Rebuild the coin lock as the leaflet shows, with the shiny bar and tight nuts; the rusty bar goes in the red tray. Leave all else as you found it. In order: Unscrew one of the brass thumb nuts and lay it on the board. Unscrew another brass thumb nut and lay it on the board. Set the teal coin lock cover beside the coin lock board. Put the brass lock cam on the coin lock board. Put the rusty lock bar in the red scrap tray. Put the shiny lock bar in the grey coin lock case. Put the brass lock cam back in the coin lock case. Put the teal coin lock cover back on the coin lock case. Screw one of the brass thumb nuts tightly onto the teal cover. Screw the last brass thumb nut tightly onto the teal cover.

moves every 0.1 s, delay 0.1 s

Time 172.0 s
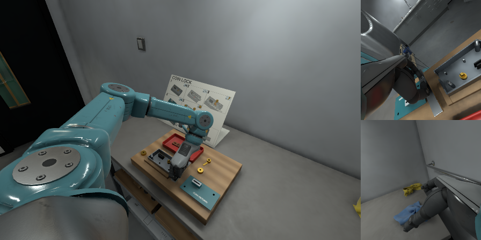C534 R612583224484553583597494522096t515488623i521606624m504606625e551608145 L501621343498600497558503582007t518469607i519439608m507456563e455549350 E555534

L497493502501508500500e501494501
L496497503502512500500
L495499504503515500500
L495499505503517500500
L494500505503518500500
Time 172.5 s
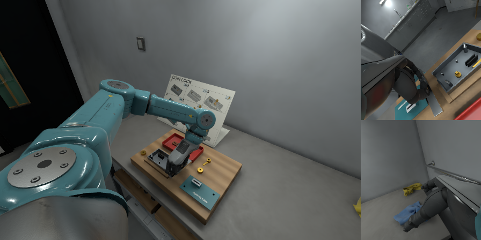C534 R612583223484553583597494522096t515488623i521606624m504606625e552608145 L499618345498600501574501567007t518469607i518439608m507456563e456547351 E555534

L494500505503518500500
L494500506504518499500t500490494m500499499
L494500506504518499500
L493500505503518500500
L493500505503518500500
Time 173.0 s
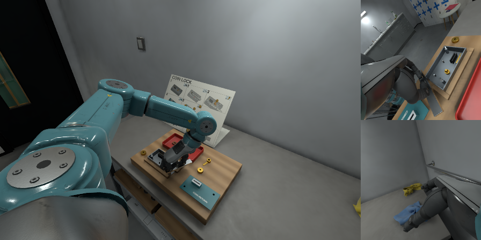C534 R612583223485553583597493522096t515488623i521606624m504606625e552608145 L495619349501600507592497539007t518469607i518439608m507455562e455546350 E555534

L494499505503518500500
L494499505503518499500
L494500505503518499500
L494500505503518500500
L494499505504518500500
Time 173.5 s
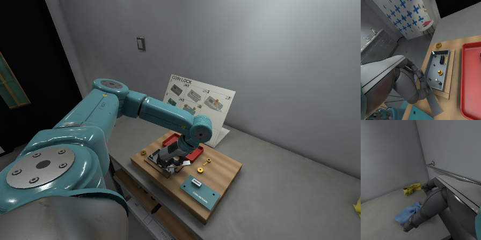C534 R612583223484553583597493522096t515488623i521606624m504606625e552608145 L492619351505599512600495507007t518469607i518439608m507455562e451546350 E555534

L493499505504518500500
L493500505503518499500
L493500505503518499500
L493500505503518500500
L494500505503518500500
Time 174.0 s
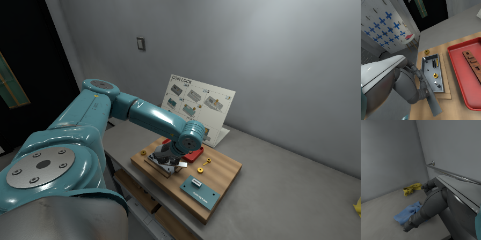C534 R612583223484553583597494522096t515488623i521606624m504606625e552608145 L489618354510598515596495473007t518469607i518439608m507455562e444546348 E555534

L494500506503517499500
L493500506503518499500
L493500505503518500500
L494499505503517500500
L495499505503515499500
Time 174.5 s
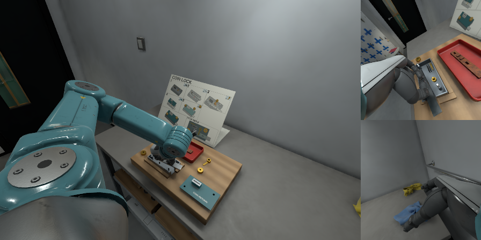C534 R612583223484553583597494522096t515488623i521606624m504606625e552608145 L486618357515597516583496444007t518469607i518439608m507455562e434546344 E555534

L495500504502512499500
L497504502501507500500
L499507501501503500500
L500505500
hold
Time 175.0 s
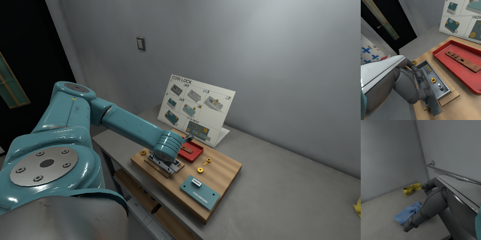C534 R612583223484553583597494522096t515488623i521606624m504606625e552608145 L485620358518597517575497434007t518469607i518439608m507455562e430546342 E555534

hold
L500500500
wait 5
L499501499500499499500
L498503498501498498500
L498504498502498498500
L499503499
